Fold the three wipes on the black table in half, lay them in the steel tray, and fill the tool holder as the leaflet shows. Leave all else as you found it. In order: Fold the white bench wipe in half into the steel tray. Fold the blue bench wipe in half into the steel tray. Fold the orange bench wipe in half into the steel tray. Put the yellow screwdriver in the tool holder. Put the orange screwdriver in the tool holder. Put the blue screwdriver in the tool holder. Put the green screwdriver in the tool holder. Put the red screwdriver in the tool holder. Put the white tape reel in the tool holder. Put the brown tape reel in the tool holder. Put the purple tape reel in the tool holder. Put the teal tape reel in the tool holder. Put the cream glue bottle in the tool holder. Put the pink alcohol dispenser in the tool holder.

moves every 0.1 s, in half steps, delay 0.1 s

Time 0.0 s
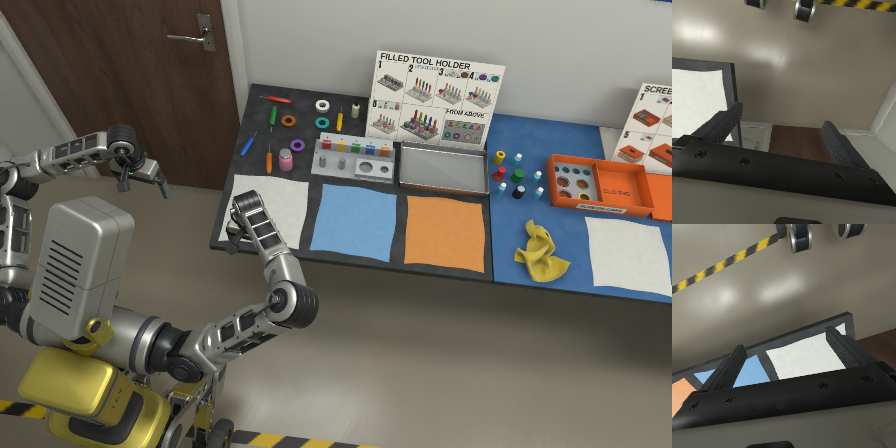C560 R465805403500600500403500526110e493737338 L388798442500600500403500526110e321763423

hold
B500500498
B500500492
B500500485
B500500477
B500500470
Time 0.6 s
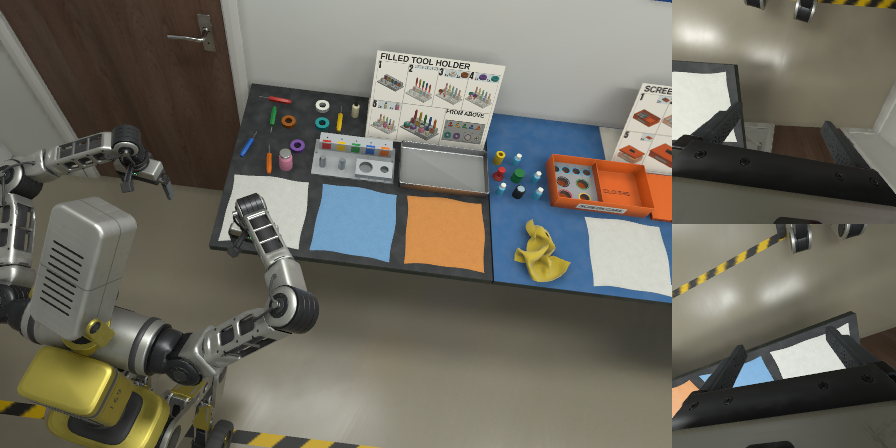C560 R468805399500600500405500530110e493737333 L393798441500600500405500530110e325763426

R502500499 L502500499 B500500463
B500500456
B500500450
B500500444
B500500439
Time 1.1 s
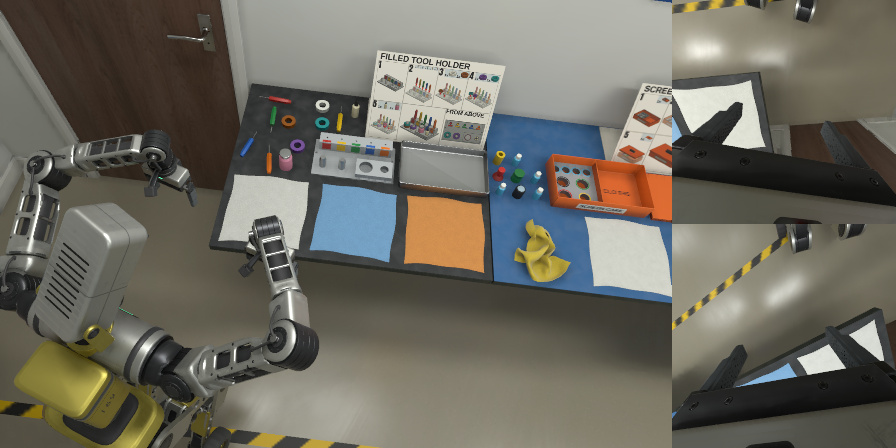C560 R480805382500600500411500546110e493737312 L413798437500600500411500546110e344763434

L503500500 B500500434
R500500497 B500500430
B500500426
B500500423
B500500421
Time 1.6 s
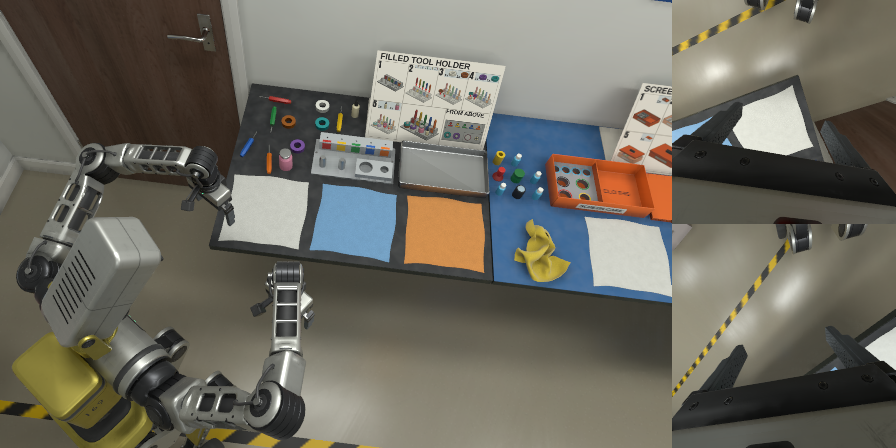C560 R492805352500600500427500569110e485737281 L443798424500600500427500569110e375763439

B500500420
B500500419
B500500418
B500500419
B500500420
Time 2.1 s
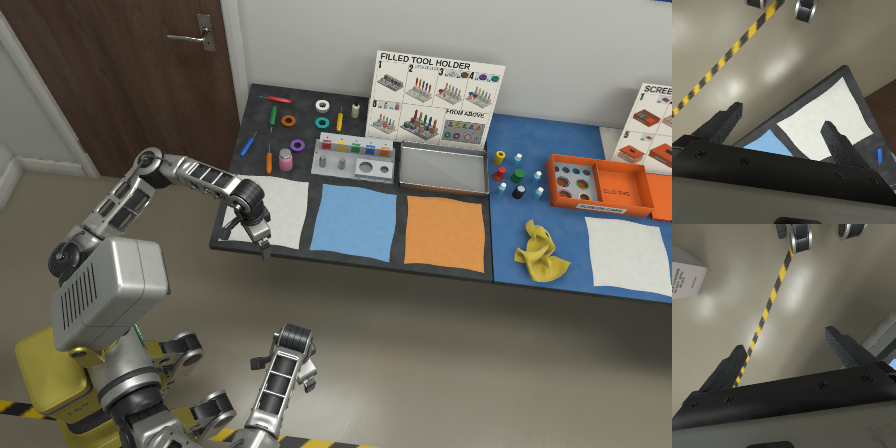C560 R494805316500600500452500588110e466737251 L470798399500600500452500588110e411763435

B500500422
B500500425
B500500428
B500500432
B500500437
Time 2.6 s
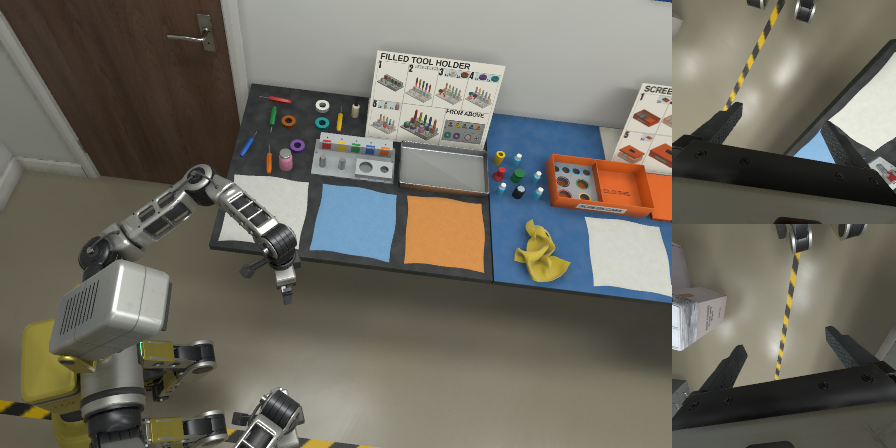C560 R487805284500600500479500598110e441737229 L487798371500600500479500598110e440763422

R501500502 B500500442
B500500447
L498500501 B500500453
B500500460
B500500467
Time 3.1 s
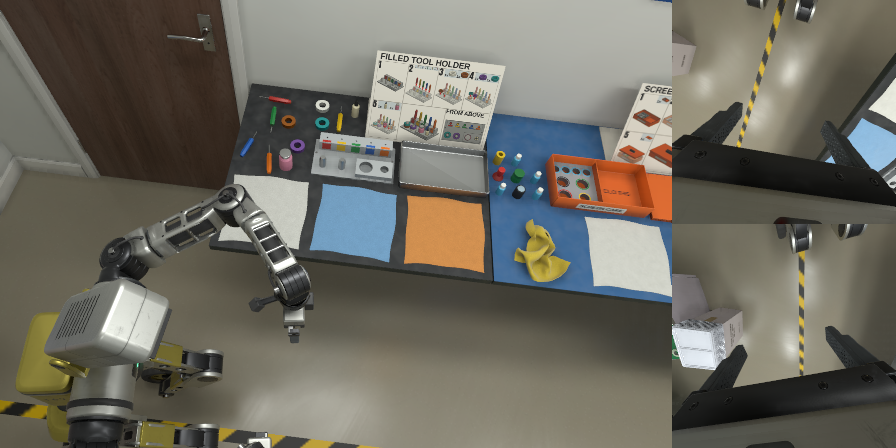C560 R477805264500600500498500600110e422737220 L494798349500600500498500600110e458763408

L501500502 B500500474
B500500481
R501500502 B500500489
L500500503
B504500500
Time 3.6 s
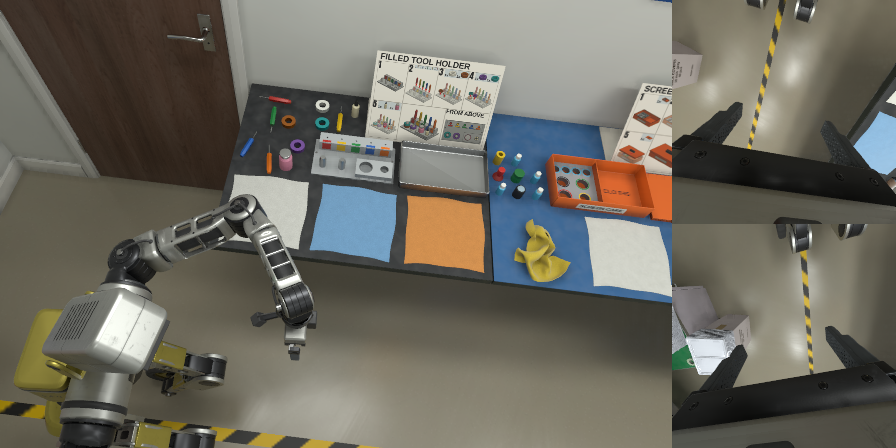C560 R473805258500600500505500600110e415737217 L495798342500600500505500600110e463763403

B511500500
B518500500
B525500500
B532500500
B539500499
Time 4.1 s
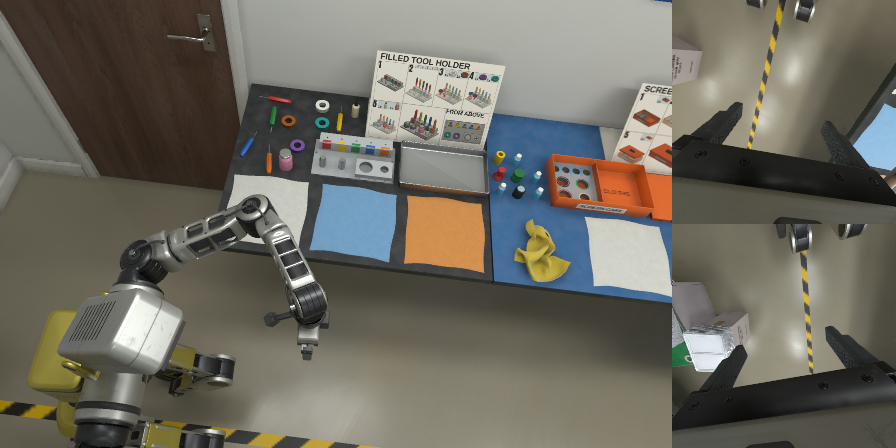C560 R484805258500600500505500600110e426737217 L506798342500600500505500600110e474763403

B544500499
B549500500
B554500500
B559500500
B562500500
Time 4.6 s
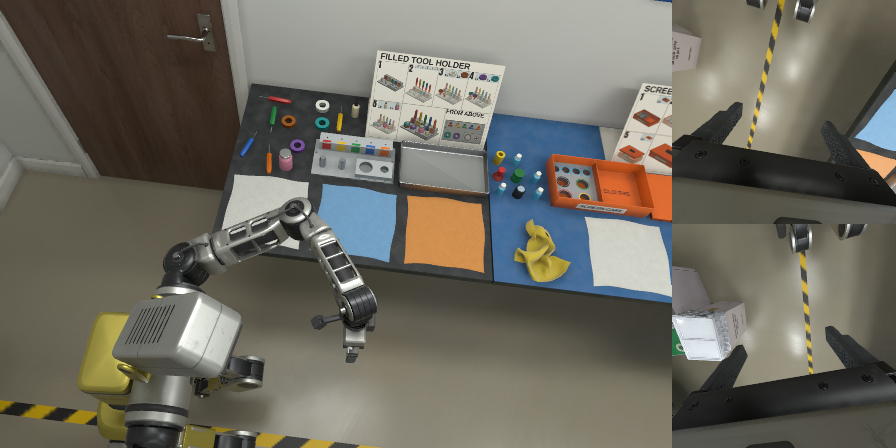C560 R512805256500600500505500600110e454737215 L534798340500600500505500600110e502763402

B565500500
B568500500
B570500500
B570500500
B570500499
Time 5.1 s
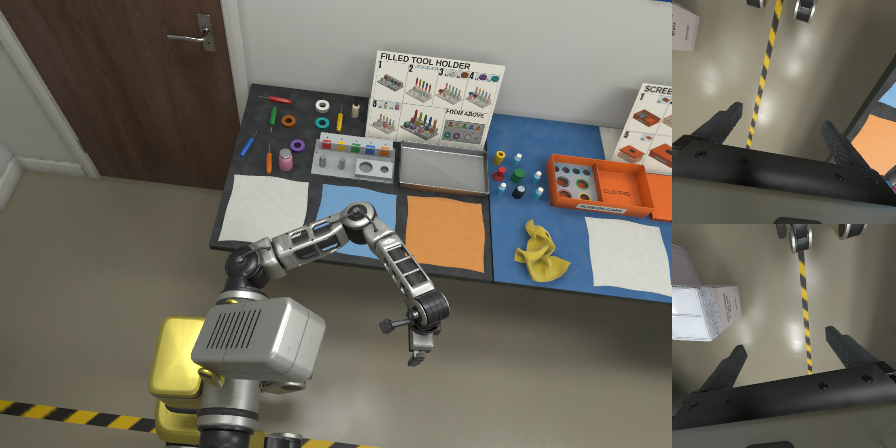C560 R550805255500600500505500600110e492737214 L572798339500600500505500600110e540763400

B570500499
B569500500
B567500500
B564500500
B561500500
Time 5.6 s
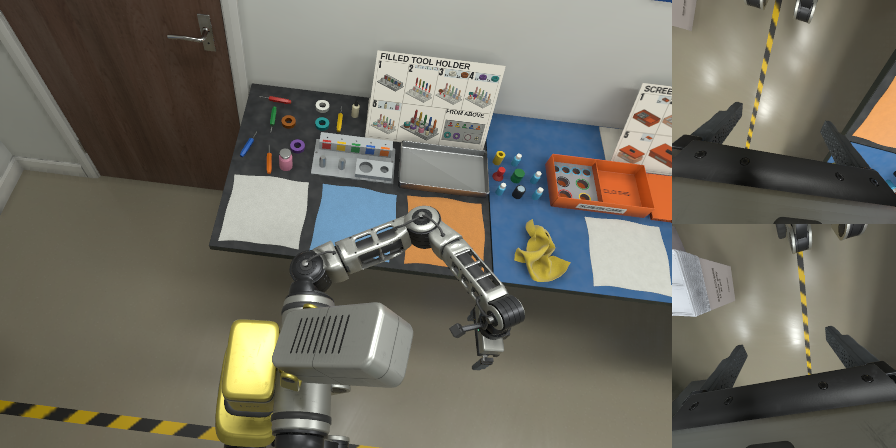C560 R588805253500600500505500600110e530737212 L610798337500600500505500600110e578763398

B557500500
B552500500
B547500500
B542500500
B536500500
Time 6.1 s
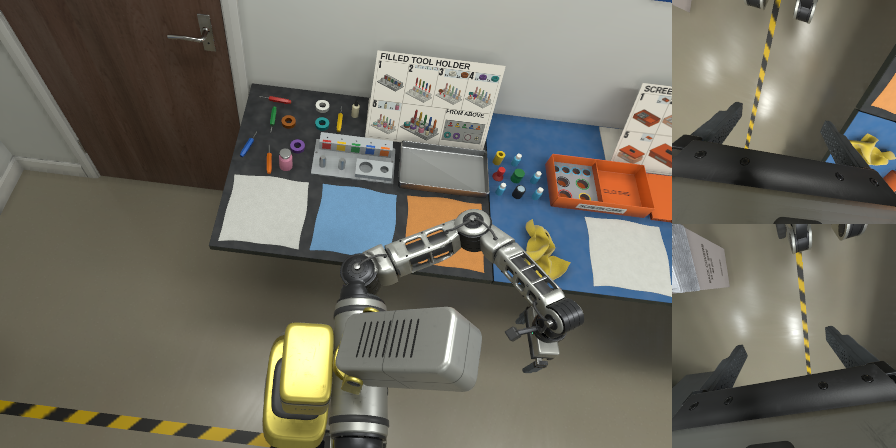C560 R616806251500600500505500600110e558737210 L638798335500600500505500600110e606763397

B529500500
B522500500
B515500500
B508500500
hold
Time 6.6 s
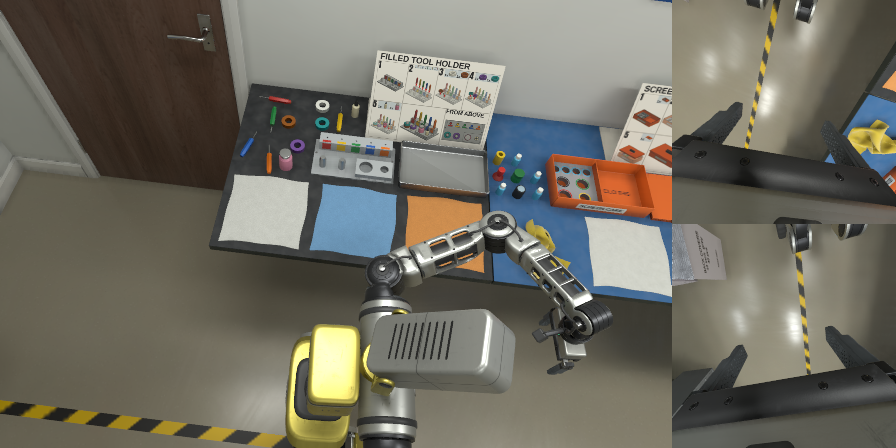C560 R627806251500600500505500600110e569737210 L649798335500600500505500600110e617763396

B501500504
B502500509
B503500515
B504500520
R500500503 B504500525
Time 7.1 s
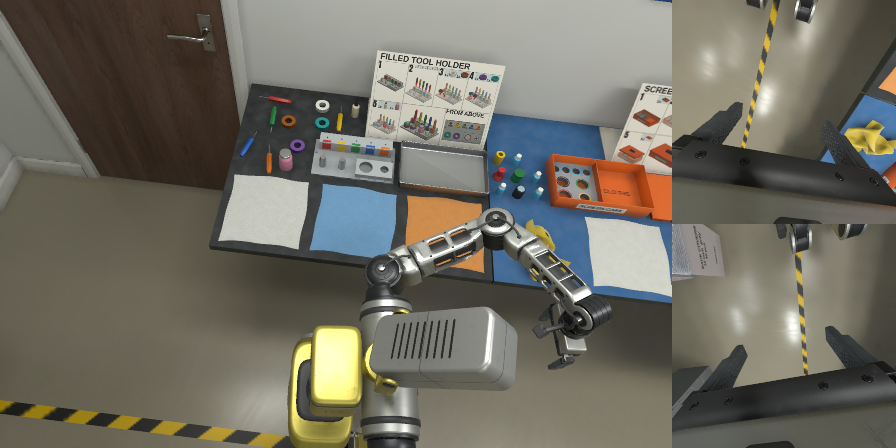C560 R631805255500600500501500600110e575737211 L649798339500600500501500600110e615763399

B505500530
B506500535
B507500540
B508500544
L498500501 B508500549
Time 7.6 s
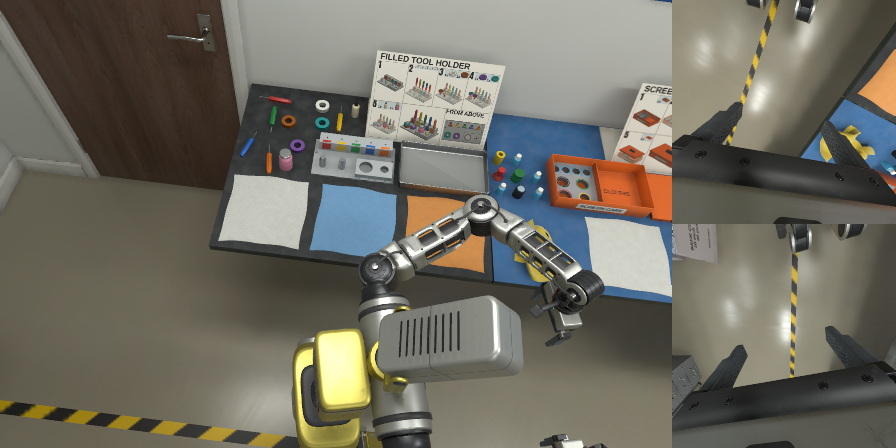C560 R642805269500600500486500599110e593737218 L649798356500600500486500599110e606763410

B509501553
B509501557
R501500502 L501500502 B510501561
B511500564
B511500567
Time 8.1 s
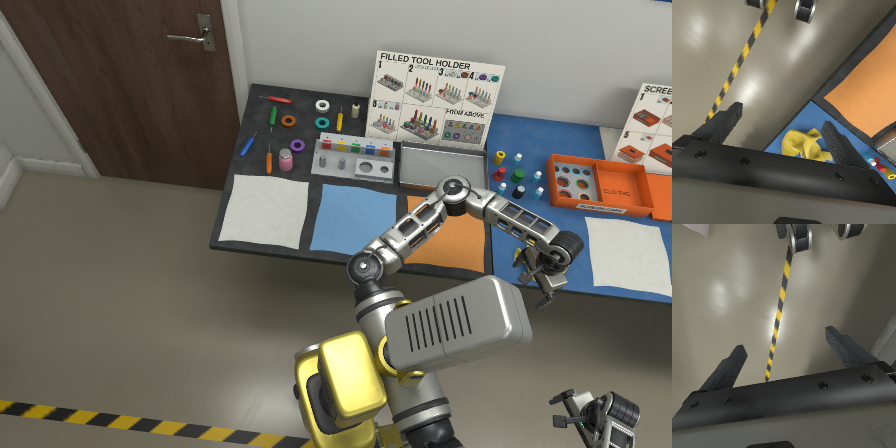C560 R656805295500600500465500594110e619737235 L643798381500600500465500593110e589763424

B511501570
L498500501 B512501574
B513501576
B513501578
B513501580
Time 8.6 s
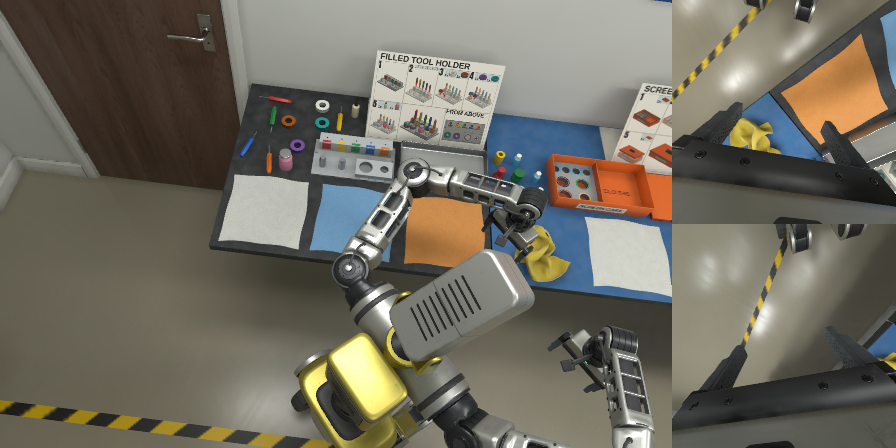C560 R664806332500600500439500580110e646737263 L627798410500600500439500580110e563763436

B514501581
B514501582
L500500500 B514501584
B514501585
B514501584
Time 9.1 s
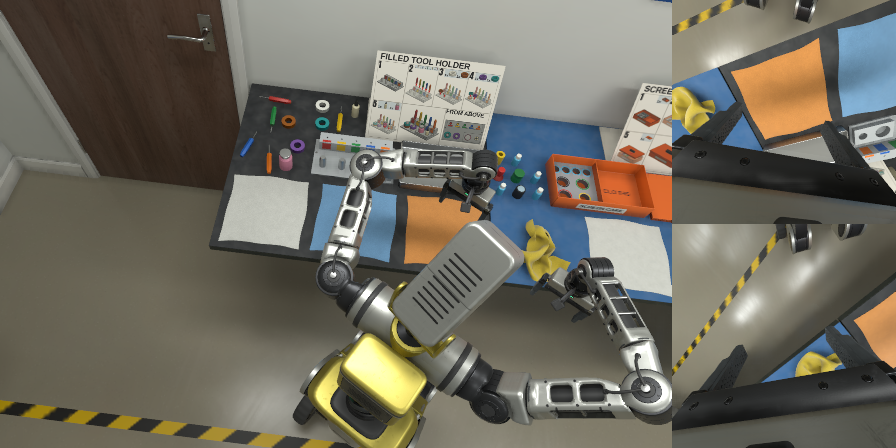C560 R661805373500600500417500556110e666737303 L601798436500600500417500556110e532763440

B514501584
B514501584
B514501584
B513501582
B513501581
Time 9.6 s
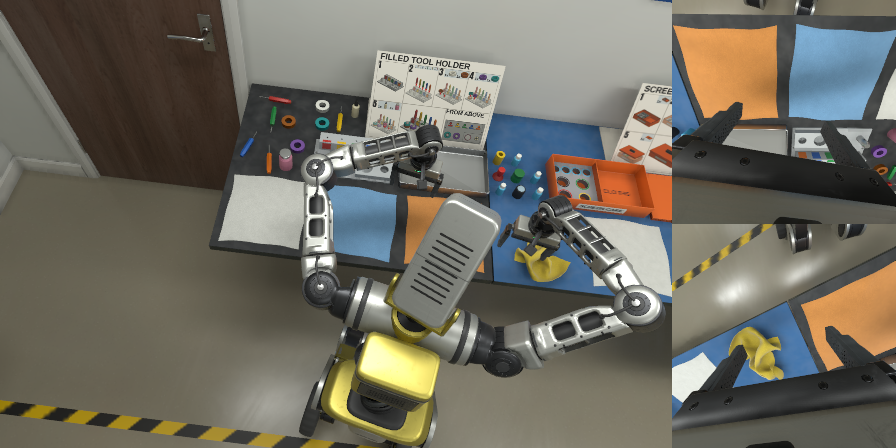C560 R644806412500600500404500527110e671737346 L567798452500600500404500527110e500763434

B513501579
B513501577
B513501575
B512501573
B511501570
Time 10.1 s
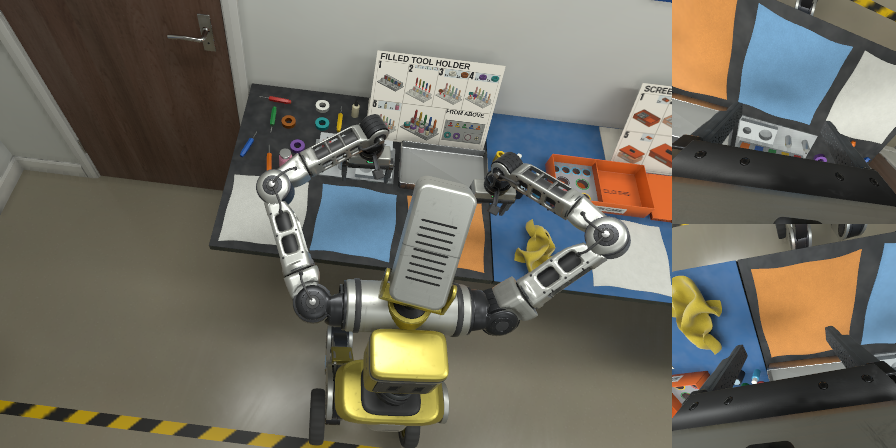C560 R619806441500600500400500498110e664737386 L534798456500600500400500497110e475763420

B511501566
B511501563
B510500559
B509500555
B508500551
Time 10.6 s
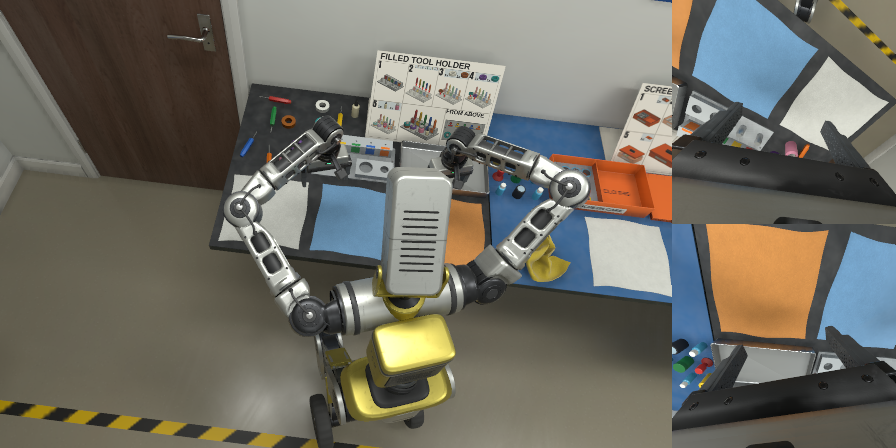C560 R593806458500600500403500474110e650737415 L507798453500600500403500474110e458763403

B508501547
L501500502 B507501543
B506500538
B505500533
L502500499 B505500529
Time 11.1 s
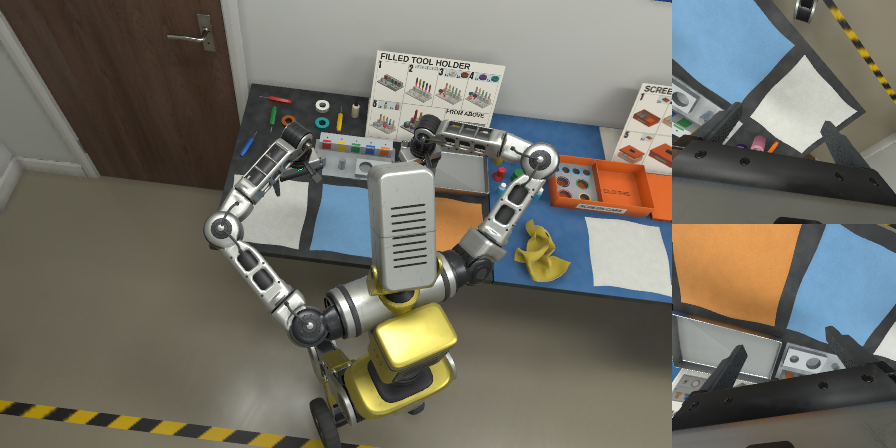C560 R574806465500600500409500459110e637737433 L490798447500600500409500459110e450763391

B504500524
R503500500 B503500518
L503500500 B502500513
B502500508
hold
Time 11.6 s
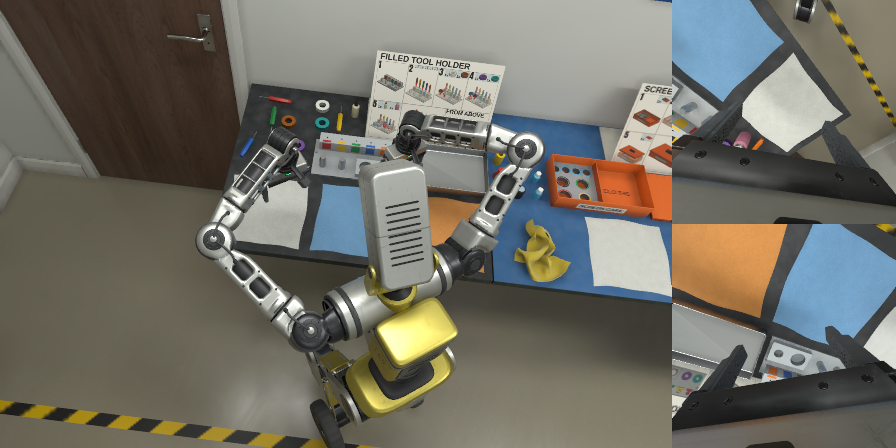C560 R566805468500600500412500453110e631737439 L483798444500600500412500453110e447763385

hold
hold
hold
R500500500500500500460 L498500501500500500460
R500498497500500500460 L496502501500498500460
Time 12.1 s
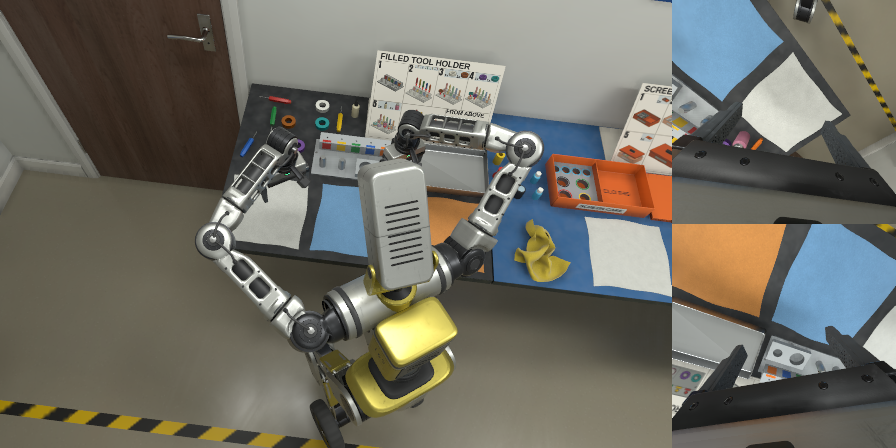C560 R566805468500600500412500453103e631737439 L483798444500600500412500453102e447763385

R501494494500498500460 L493504503500494500460e499492496
R500490490500496500478 L482508507500486500478e498486491
R500484484500494500500 L473512511500480500500e497492493
R499478480500492500500 L464516516500474500500
R500476477500492500500 L458518518500470500500
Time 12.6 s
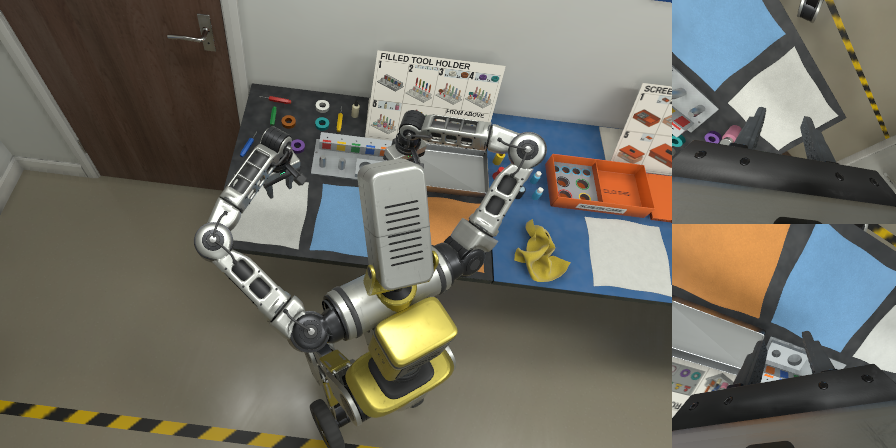C560 R566802465500600500414500449050e632736437 L477801447500600500420500440050e446762384

R498476476500492500500 L455520518500468500500
R500474474500492500500 L454520519500468500500
R500474474500490500500 L454522519500468500500
R500472474500490500500 L455522518500468500500
R500474474499492498500 L454520519501468502500
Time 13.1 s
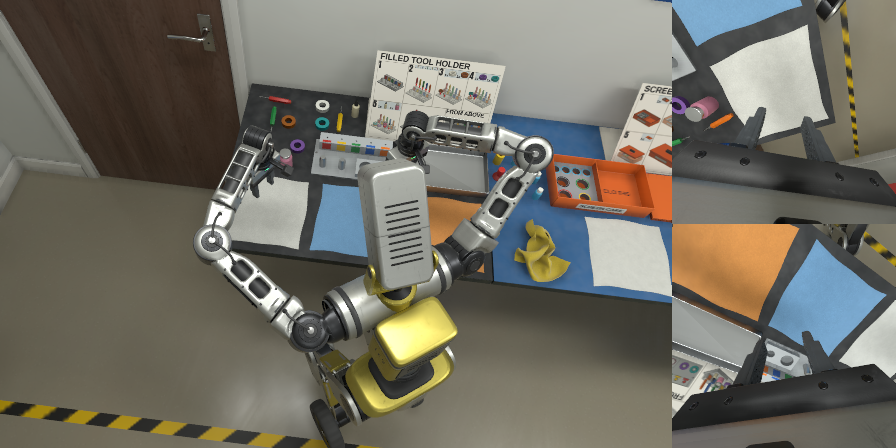C560 R566795458500600501419500442050e635734434 L465807452501600499442500419050e445765384

R499474473499492498500 L454520519501466502500
R499474473500490500500 L455520521500466500500
R500474474500490500500 L455520521500468500500
R500474477498492501500 L457520519501468502500
R500476477498492501500 L458520518501470502500
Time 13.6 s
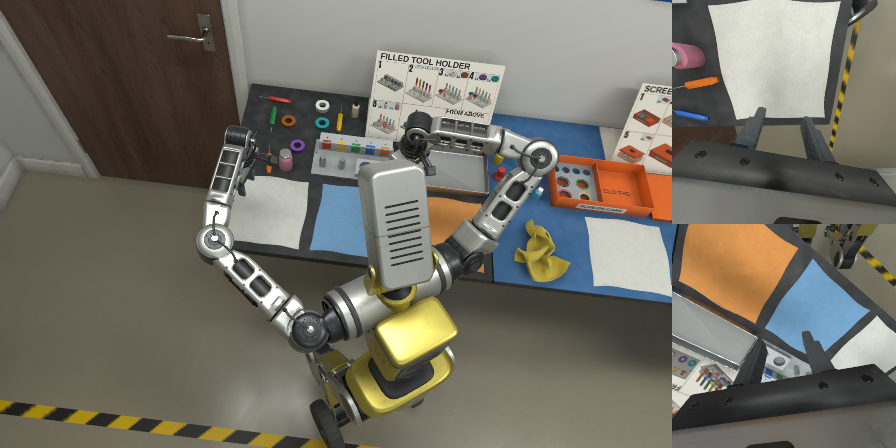C560 R566787450500600500424500435050e636732431 L452812457500600500470500404050e446768386

R499478480500492500500 L463516514500474500500
R501482482499494498500 L470512514500478500500
R500488487500496500500 L479510509501486502500
R499494493 L487506506501492502500
L494502502500496500500
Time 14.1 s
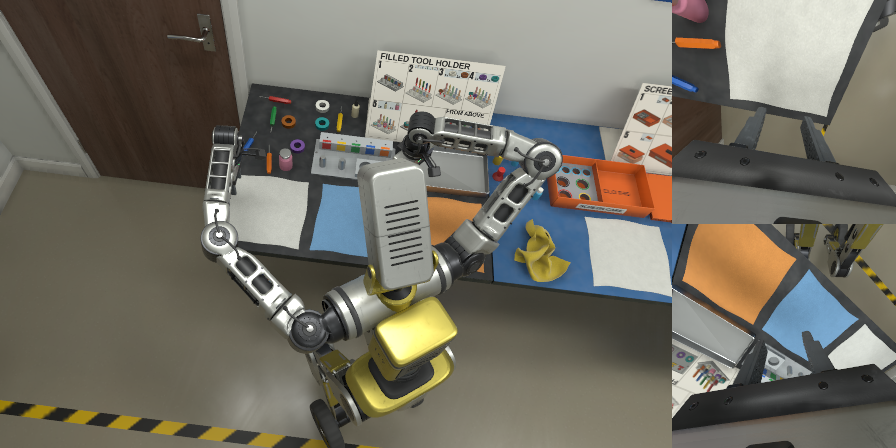C560 R566783446500600500427500432050e636731429 L445815460500600500488500401050e448770389

hold
R500500500
hold
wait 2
R500498500498506504500
R497498500495512509500
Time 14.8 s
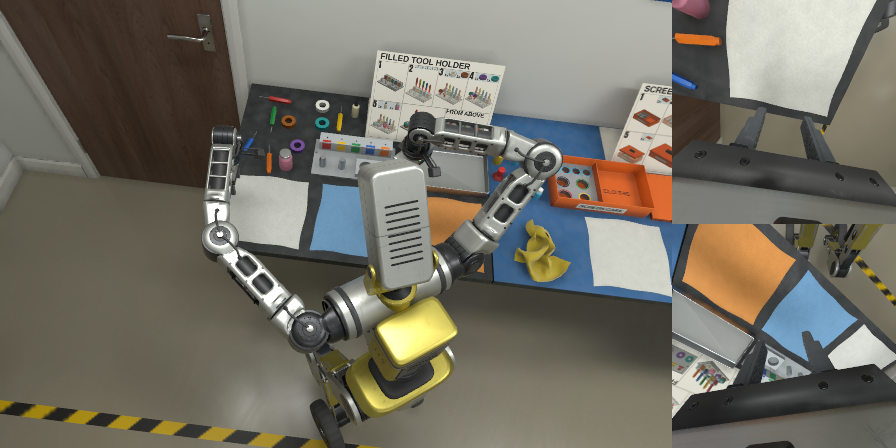C560 R566783446499600500427499432050e637732429 L445816460500600500488500401050e448770389

R494496499493520516500e520508489
R492494499489526522500e527510483
R490492498486532527500e533516484
R487488500482538532500e539522484
R483480501477544539500e543528483
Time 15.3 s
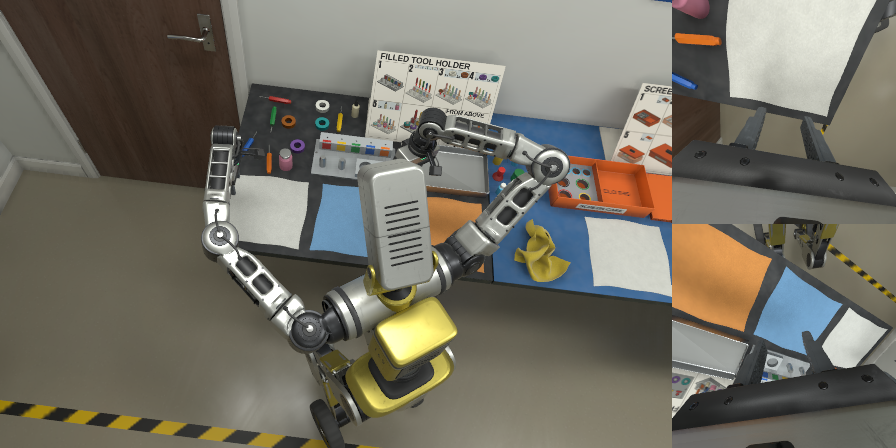C560 R564781446479597492415477453050e644736425 L444815460500600500488500401050e448770389

R480474503473548543500e545534482
R478466508465550546500e546540484
R476458512458554549500e544548485
R477448519450554553500e544554488
R479438525443554556500e544562491
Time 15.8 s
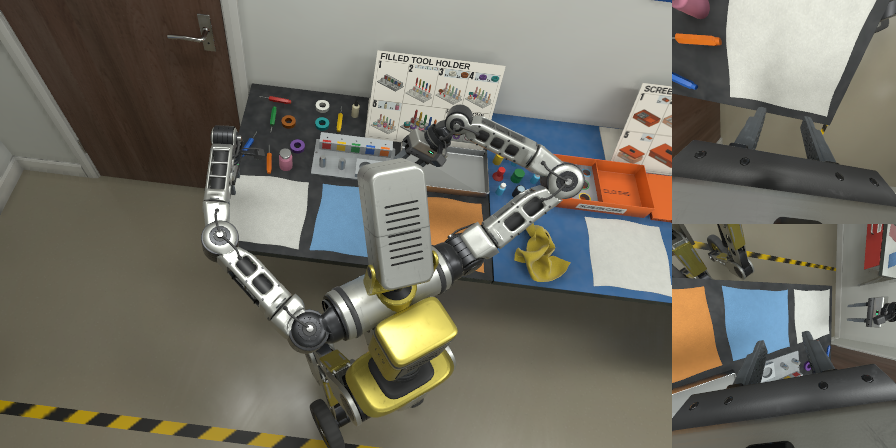C560 R558772448434574484425435510050e657747421 L445816460500600500488500401050e448770389

R485432533434552561500e540572496
R490428539425546563500e534576501
R495428548418540561500e523576510
R498432555410534560500
R500440561401526559500
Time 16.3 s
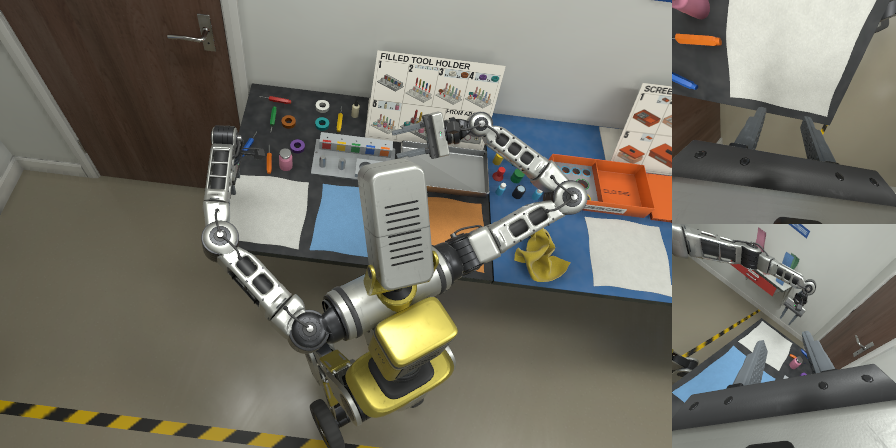C560 R555753459401514491485443581050e665768422 L445816460500600500488500401050e448770389

R499452565397516557500e496576534
R491466569393508552500
R480484568391500546500e475566548
R463502563390492539500e466556550 Le500496497
R446516554391486534500e458544557
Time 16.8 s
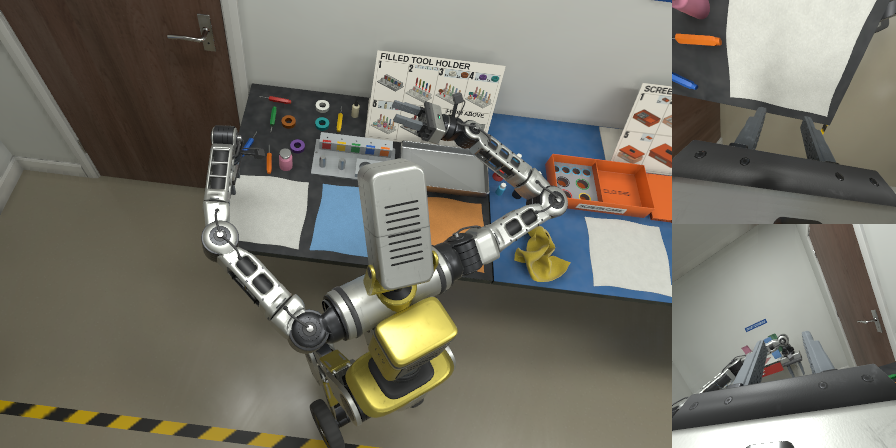C560 R552744477407467514500539592050e660786433 L445815460500600500488500401050e448769389

R424530543384480529500e448534563
R409546524391478518500
R403558506400478506500
R398568487406478498500e439498552
R397574470413480491500e436488549
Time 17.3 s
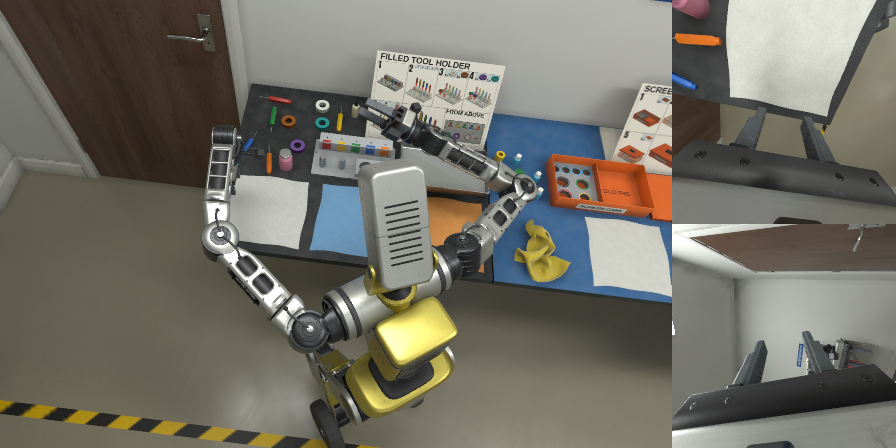C560 R529755484408474529478596514050e644792450 L445815460500600500488500401050e448770389

R404580457419484483500e437478543
R415586448427488476500e442474536
R428586442436492472500e445466531
R442586441445496467500e446462528
R458582444452500466500e449460520 Le500502500
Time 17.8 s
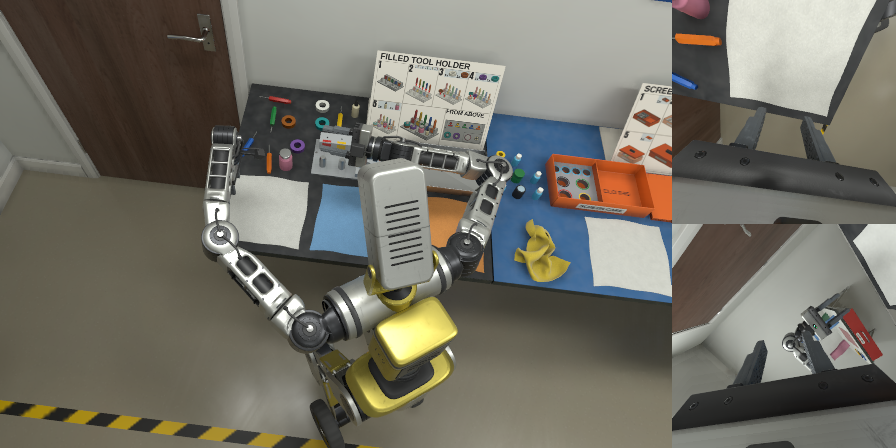C560 R505778470404513523498584445050e627784459 L445815460500600500488500401050e448769389

R473580450460504466500e453458515
R483572457468506467500e460460511
R492564465473508470500e465464508
R500554472479508473500e471472505
R505544478487508477500e477476503
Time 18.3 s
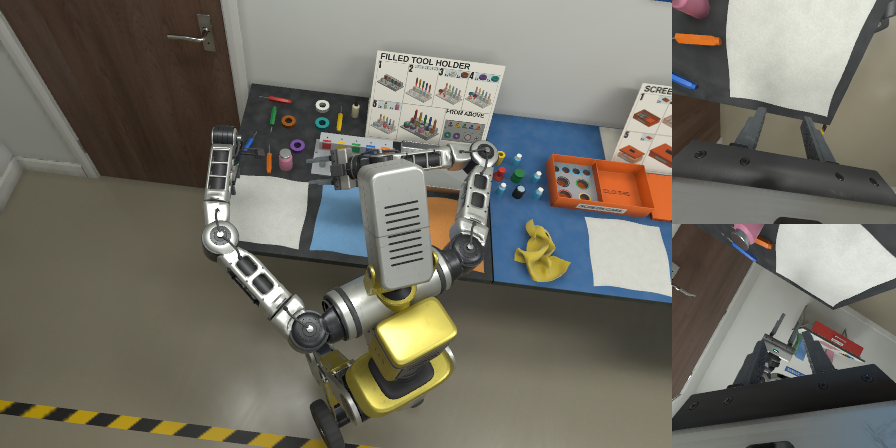C560 R500798458414548518516558421050e617775462 L444815460500600500488500401050e448770389

R506534485491506482500e480478501
R504522489493504488500e487484500
R503512495497504493500
hold
hold
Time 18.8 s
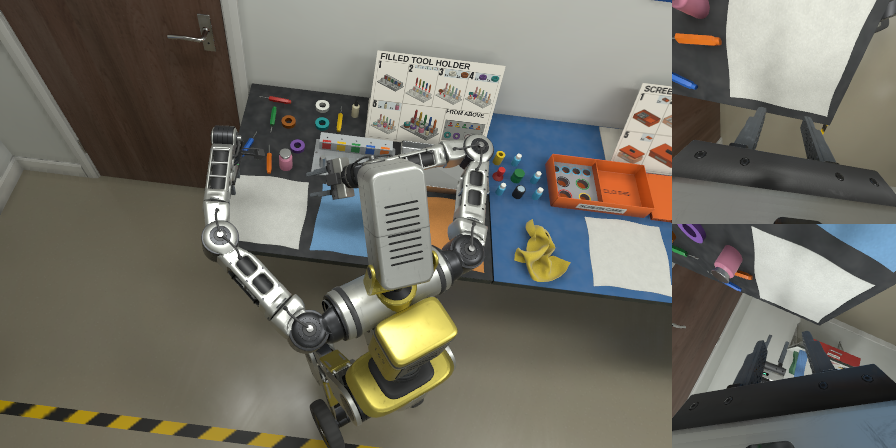C560 R501805455422560518519551416050e614771462 L445816460500600500488500401050e448770389

hold
R498502501499500498500 L500502500
R496504501496502495500
R493510501494506489500 L500504500
R493514501492510486500 L500506500
R491518502491512482500 L500508500
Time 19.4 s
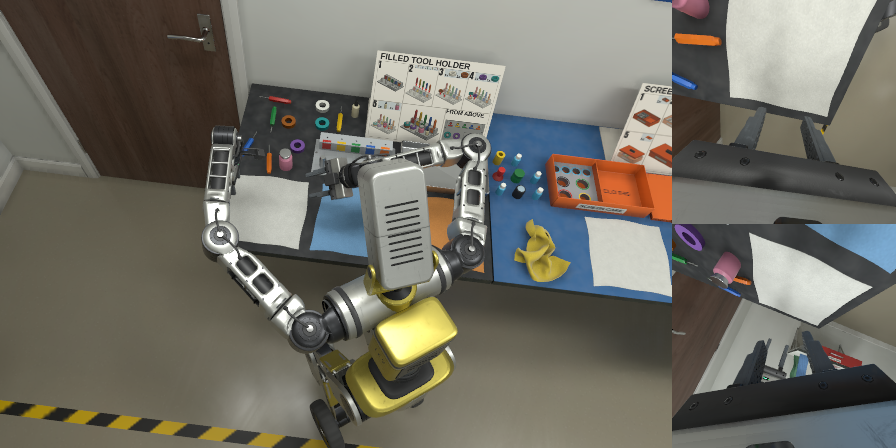C560 R500807455426565518519547414050e610770463 L445816460500600500488500401050e448770389

R490520503488514479500 L500510500
R487522503486514476500 L500510500
R487522503486516476500 L500510500
R488522502486516476500 L498510501
R488522502487516474500 L499510498
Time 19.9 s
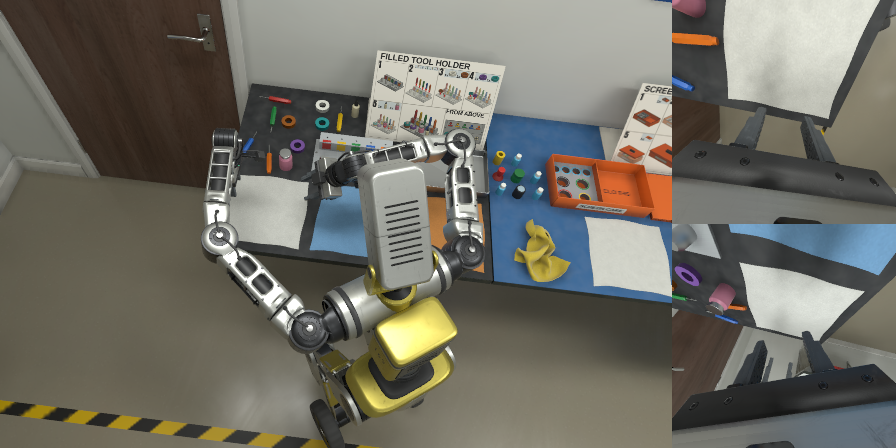C560 R497813456444581518515532406050e596766463 L445819460500600500488500401050e447771389

R488522502488516476500 L500510500
R487520500487516477500 L500510500
R488520502486514476500 L500510500
R490520500487514474500 L500512500
R489522499487516474500e446496484 L500512500
